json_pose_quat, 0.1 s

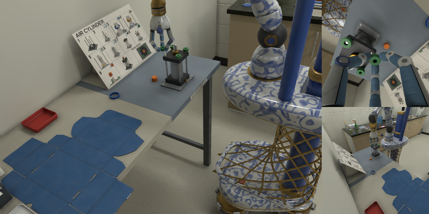R 470 184 1017, 0 0 -100, 100 7 0, 19, tips 0 -18 146, 15 9 146, -15 8 146. Base. Camera -215 1106 1580, 49 -62 -61, -82 -56 -10
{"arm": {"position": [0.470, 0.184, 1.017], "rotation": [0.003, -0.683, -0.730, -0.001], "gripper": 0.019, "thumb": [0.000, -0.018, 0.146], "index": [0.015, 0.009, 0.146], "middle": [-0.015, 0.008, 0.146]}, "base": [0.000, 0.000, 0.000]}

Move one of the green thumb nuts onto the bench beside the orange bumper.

{"arm": {"position": [0.481, 0.211, 0.995], "rotation": [0.001, -0.683, -0.730, 0.003], "gripper": 0.004, "thumb": [0.000, -0.011, 0.143], "index": [0.004, 0.003, 0.141], "middle": [-0.004, 0.002, 0.141]}}
